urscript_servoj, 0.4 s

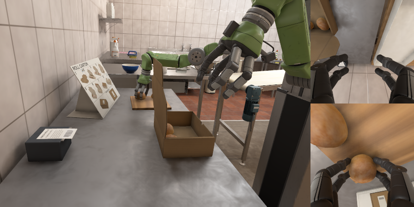R joints 32 41 11 37 152 95 57, 606 -516 19, 16 -8 -98, 46 89 1, 52, tips 18 -34 146, 18 34 147, -18 35 147, -18 -34 147. L joints 23 -29 94 70 65 -139 -54, 505 325 302, 49 0 -87, 0 100 0, 66, tips 19 41 143, 18 -41 143, -18 -41 143, -18 41 143. Torso joints 743. Base. Camera 702 749 404, -14 -93 -33, -99 13 5
servoj([0.5525, 0.7152, 0.1959, 0.6467, 2.6613, 1.6551, 1.0015]) # right
rq_move(150) # right
set_thumb([0.018, -0.034, 0.146]) # right
set_index([0.018, 0.034, 0.147]) # right
set_middle([-0.018, 0.035, 0.147]) # right
set_ring([-0.018, -0.034, 0.147]) # right
servoj([0.4026, -0.4984, 1.6481, 1.2297, 1.1303, -2.4261, -0.9346]) # left
rq_move(121) # left
set_thumb([0.019, 0.041, 0.143]) # left
set_index([0.018, -0.041, 0.143]) # left
set_middle([-0.018, -0.041, 0.143]) # left
set_ring([-0.018, 0.041, 0.143]) # left
set_torso([0.743])
set_base([0.000, 0.000, 0.0000])

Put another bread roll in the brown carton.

servoj([0.5520, 0.5998, 0.3535, 0.7617, 2.5653, 1.8668, 0.9094]) # right
rq_move(154) # right
set_thumb([0.018, -0.033, 0.146]) # right
set_index([0.018, 0.033, 0.147]) # right
set_middle([-0.018, 0.033, 0.147]) # right
set_ring([-0.018, -0.033, 0.147]) # right
servoj([0.4038, -0.5002, 1.6490, 1.2311, 1.1315, -2.4265, -0.9349]) # left
set_index([0.018, -0.042, 0.142]) # left
